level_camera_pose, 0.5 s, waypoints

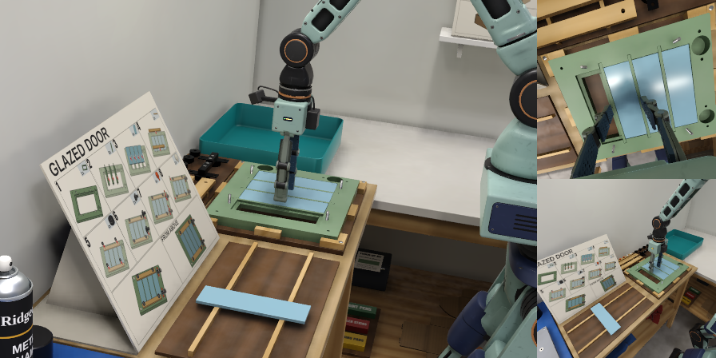R 91 631 1641, 0 100 0, 23 0 97, 61. Base. Camera 1534, 3 35 93, 100 -9 0
R523658660500600500523500597061 B500500500

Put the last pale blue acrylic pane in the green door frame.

R517653612500600500522500597061
